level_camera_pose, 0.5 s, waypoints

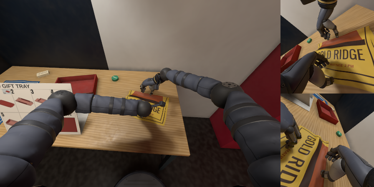R 49 599 534, 0 100 0, -89 0 46, 42, tips 15 19 124, 21 76 125, 4 75 125, -13 76 122, -28 78 109. L 1 607 375, 0 100 0, 27 0 -96, 44, tips 15 -17 125, 21 -76 126, 4 -76 125, -12 -77 122, -28 -79 109. Base. Head 0 49. Camera 1441, 0 75 66, 100 0 0
R512650384500600500411500546042t500500500i500500500m500500500r500500500l500500500 L500652344500600500527500404044t500500500i500500500m500500500r500500500l500500500 B500500500 E500500

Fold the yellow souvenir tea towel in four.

R512656383500600500411500546042m500499500l500499500 L500657344500600500527500404044 E500501
